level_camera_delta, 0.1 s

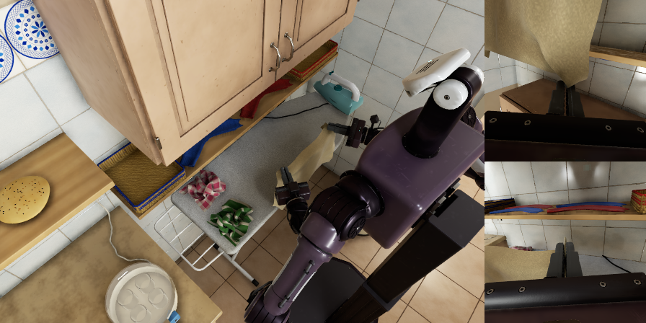R 330 1002 884, -92 4 38, 38 0 92, 3. L 134 1001 675, -21 3 98, -98 1 -21, 3. Base. Camera 2140, -1 81 58, 100 2 0

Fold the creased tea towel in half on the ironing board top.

R502503503501501500502 L499505498499500501497
